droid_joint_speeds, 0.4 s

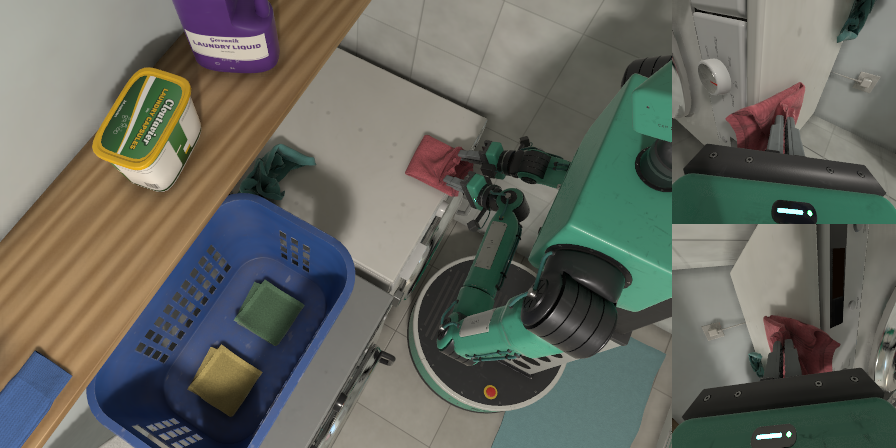R joints -41 1 -4 121 -15 -21 -76, 360 -236 45, 86 -2 -51, -51 0 -86, 4. L joints 12 6 -86 96 -46 -76 -4, 361 -141 47, 85 -19 -50, 51 -1 86, 4. Torso joints 841. Base. Camera 293 577 1403, 19 -31 -93, -87 -49 -2

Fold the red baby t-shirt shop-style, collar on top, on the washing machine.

[-0.04, -0.03, 0.02, -0.08, -0.04, 0.18, 0.01, 1.00, -0.03, 0.00, -0.05, -0.07, -0.13, 0.02, 0.10, 1.00, 0.000, 0.000, 0.000, 0.000]
